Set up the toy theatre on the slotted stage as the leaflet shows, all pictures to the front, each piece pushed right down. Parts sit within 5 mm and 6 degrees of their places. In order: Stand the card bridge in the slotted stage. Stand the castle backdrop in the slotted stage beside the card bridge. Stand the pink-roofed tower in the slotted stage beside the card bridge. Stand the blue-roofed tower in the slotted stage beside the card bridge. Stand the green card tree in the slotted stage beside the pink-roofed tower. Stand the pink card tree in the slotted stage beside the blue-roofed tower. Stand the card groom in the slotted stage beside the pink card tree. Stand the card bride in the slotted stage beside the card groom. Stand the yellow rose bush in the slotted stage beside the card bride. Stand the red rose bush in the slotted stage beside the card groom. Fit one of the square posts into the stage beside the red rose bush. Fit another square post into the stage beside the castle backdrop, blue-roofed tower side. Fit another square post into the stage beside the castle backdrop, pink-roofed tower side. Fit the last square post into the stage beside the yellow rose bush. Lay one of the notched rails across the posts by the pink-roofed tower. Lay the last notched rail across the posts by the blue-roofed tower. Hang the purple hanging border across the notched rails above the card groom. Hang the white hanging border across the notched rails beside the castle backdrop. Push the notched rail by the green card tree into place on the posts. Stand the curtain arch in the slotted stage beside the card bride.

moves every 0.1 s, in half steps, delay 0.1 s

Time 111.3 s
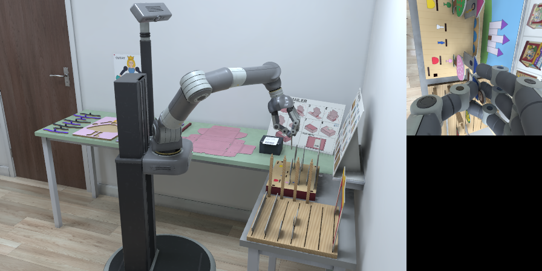C521 R596660650536592486587461469000t500495674i530511678m500515679r470500671e494593598

R498594548e544532495
R499600533e540534493
R498598520e534536491
R499590510e531536489
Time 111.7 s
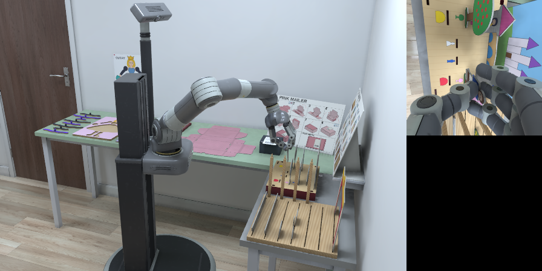C521 R596682658536592486587461469000t500495674i530511678m500515679r470500671e504601597

R500568504
R498544501
R497522499
hold
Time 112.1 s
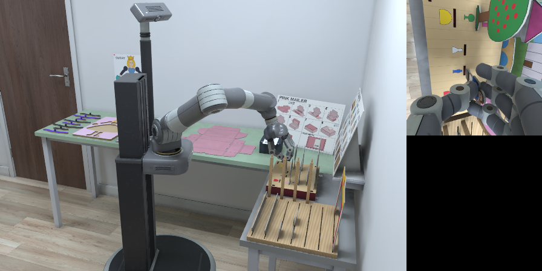C521 R596693658537592487587461469000t500495674i530511678m500515679r470500671e507605596

hold
hold
R494504501495500487500
R487512505492500475500
R482514508491500473500
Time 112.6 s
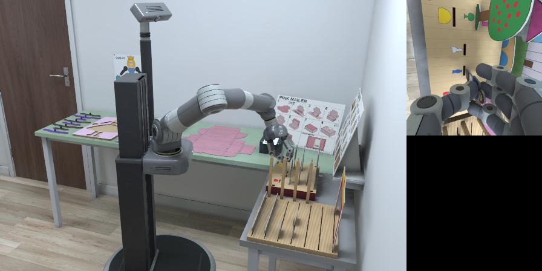C521 R595694659545588484583452470000t500495674i530511678m500515679r470500671e505603596

R483514507491500473500e495488507
R485516506488500472500e504490511
R482516506488500472500
R483516507491500473500
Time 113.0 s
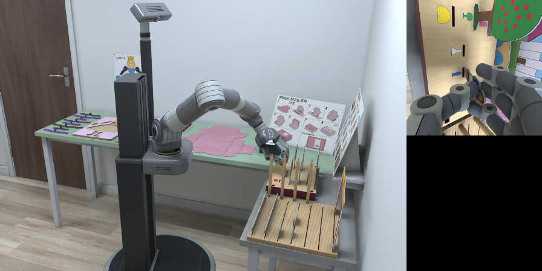C521 R592697660561576478572436474000t500495674i530511678m500515679r470500671e506601599

R485514506492500475500
R487510505494500485500
R489506504497500495500
R490506503
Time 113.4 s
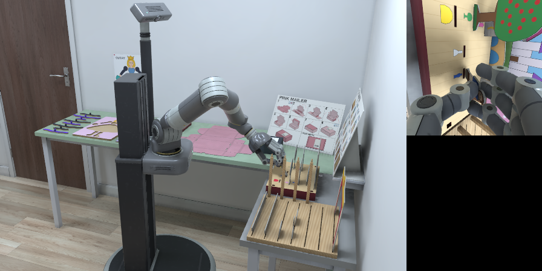C521 R589699661571565474561424478000t500495674i530511678m500515679r470500671e509599603

R490508503499500503500
R502500499504500514500
R515492494509500527500
R522488490511500531500
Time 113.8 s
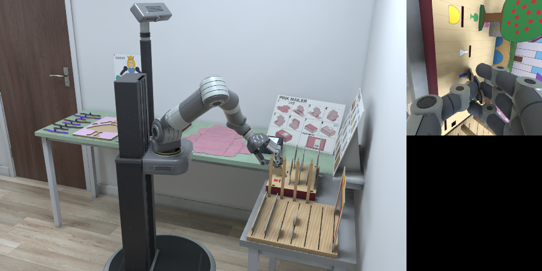C521 R588700661566571475567429477000t500495674i530511678m500515679r470500671e507600601

R525488492513500530500
R525492492512500528500
R524494490510500524500
R524496493508500521500
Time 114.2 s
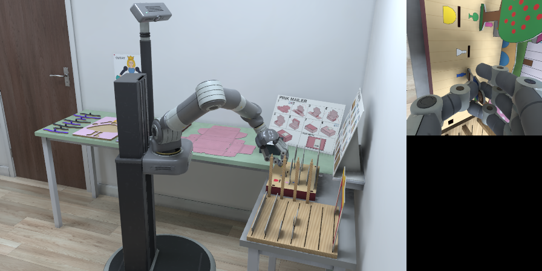C521 R593698660549585482580448471000t500495674i530511678m500515679r470500671e506603597

R522498494506500518500
R513500495504500511500
hold
hold
